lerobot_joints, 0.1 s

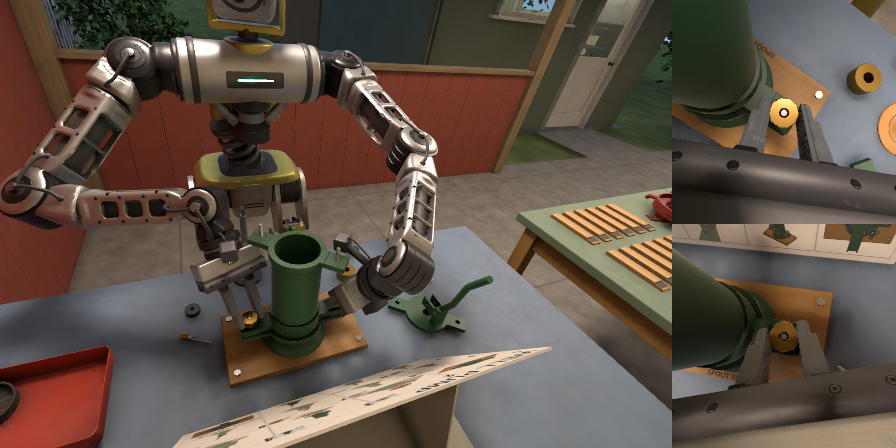R joints 44 38 -65 117 30 -75 49, 459 -91 82, 53 20 -82, 35 -94 -1, 27. L joints 73 12 -85 47 106 -100 -123, 465 75 83, -53 -21 -82, -37 93 0, 27. Torso joints 398. Base. Camera 846 -137 570, -73 36 -58, 37 92 11
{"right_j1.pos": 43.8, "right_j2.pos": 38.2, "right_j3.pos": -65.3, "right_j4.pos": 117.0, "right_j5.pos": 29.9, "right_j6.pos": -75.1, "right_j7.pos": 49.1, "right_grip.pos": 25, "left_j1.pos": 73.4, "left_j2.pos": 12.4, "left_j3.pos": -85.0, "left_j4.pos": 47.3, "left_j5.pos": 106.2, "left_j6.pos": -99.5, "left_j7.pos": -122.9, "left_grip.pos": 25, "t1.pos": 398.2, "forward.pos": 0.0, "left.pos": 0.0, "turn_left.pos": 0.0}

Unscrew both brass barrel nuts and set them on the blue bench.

{"right_j1.pos": 43.5, "right_j2.pos": 36.6, "right_j3.pos": -65.4, "right_j4.pos": 117.1, "right_j5.pos": 27.0, "right_j6.pos": -78.5, "right_j7.pos": 53.1, "right_grip.pos": 0, "left_j1.pos": 73.7, "left_j2.pos": 10.5, "left_j3.pos": -85.6, "left_j4.pos": 45.0, "left_j5.pos": 105.3, "left_j6.pos": -101.1, "left_j7.pos": -126.6, "left_grip.pos": 0, "t1.pos": 398.3, "forward.pos": 0.0, "left.pos": 0.0, "turn_left.pos": 0.0}
